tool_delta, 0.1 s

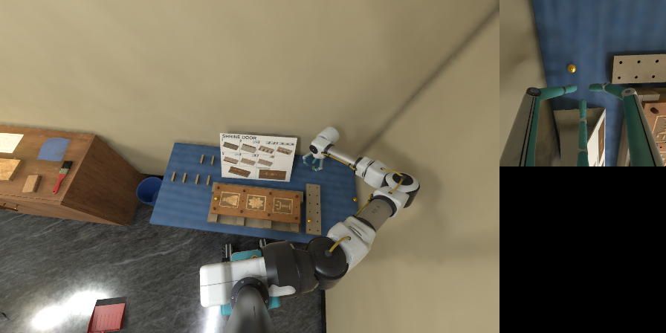R 357 1122 546, -1 100 0, -63 0 -78, 29, tips 0 -21 200, 18 11 200, -18 10 199. Base. Camera 1232, 0 90 43, 100 0 0

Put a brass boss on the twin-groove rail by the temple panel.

R518458540500501501501t500500500i500500500m500501500 B500500500
